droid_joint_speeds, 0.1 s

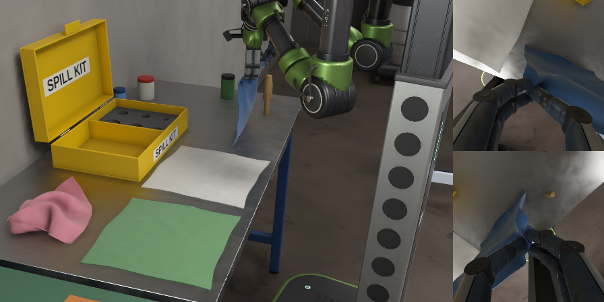R joints 7 -7 132 39 -104 128, 406 -194 237, 1 1 -100, -47 -88 -1, 0, tips 0 -11 146, 12 4 146, -12 4 147. L joints -31 -9 133 17 -88 158, 363 13 237, 1 0 -100, 52 -85 1, 0, tips 0 10 146, 12 -4 147, -12 -4 147. Torso joints 750. Base. Camera -262 1413 713, 40 -81 -43, -89 -46 4

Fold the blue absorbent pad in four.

[0.06, -0.05, 0.29, 0.07, -0.21, 0.13, 1.00, 0.000, 0.000, 0.000, 0.000, 0.000, 0.000, 0.000, 0.000, 0.000, -0.17, -0.01, 0.26, -0.10, -0.20, 0.20, 1.00, 0.000, 0.000, 0.000, 0.000, 0.000, 0.000, 0.000, 0.000, 0.000, 0.000, 0.000, 0.000, 0.00]
